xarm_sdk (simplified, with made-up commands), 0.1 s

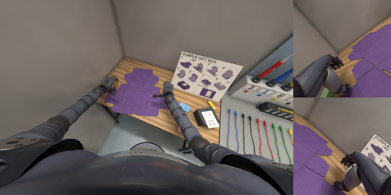R 636 -107 33, 46 0 -89, 89 -2 46, 60, tips 15 9 125, 21 84 125, 4 85 125, -12 85 122, -27 83 111. L 650 330 32, 46 -8 -88, -87 16 -47, 59, tips 15 -10 124, 21 -84 125, 4 -84 125, -12 -85 122, -27 -84 111. Base. Head 5 59. Camera 117 6 723, 52 4 -86, 9 -100 0
right.set_servo_cartesian([636.2, -106.9, 32.9, 152.3, -0.2, 89.1])
right.set_gripper_position(532)
right.move_thumb(15.1, 9.2, 124.5)
right.move_index(21.1, 84.1, 125.3)
right.move_middle(4.2, 84.6, 125.3)
right.move_ring(-12.3, 85.0, 121.6)
right.move_little(-26.5, 83.4, 110.7)
left.set_servo_cartesian([650.2, 330.3, 32.3, -152.0, 0.0, -100.2])
left.set_gripper_position(525)
left.move_thumb(15.1, -10.0, 124.4)
left.move_index(20.8, -84.2, 125.4)
left.move_middle(4.1, -84.3, 125.3)
left.move_ring(-12.4, -85.1, 121.6)
left.move_little(-26.7, -83.8, 110.6)
base.move(0.0, 0.0, 0.0)
head.move(5.0, 58.8)

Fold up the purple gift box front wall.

right.set_servo_cartesian([612.5, -110.4, 31.7, 152.2, 0.3, 86.1])
right.set_gripper_position(548)
right.move_thumb(15.0, 8.0, 124.4)
right.move_index(20.8, 83.9, 125.3)
right.move_middle(4.2, 84.7, 125.3)
right.move_ring(-12.3, 84.5, 121.6)
right.move_little(-27.4, 86.8, 108.9)
left.set_servo_cartesian([650.6, 330.1, 32.4, -152.0, 0.0, -100.2])
left.set_gripper_position(530)
left.move_thumb(15.2, -9.2, 124.4)
left.move_index(20.8, -84.1, 125.4)
left.move_middle(4.1, -84.1, 125.3)
left.move_ring(-12.4, -85.3, 121.5)
left.move_little(-27.2, -87.3, 109.7)
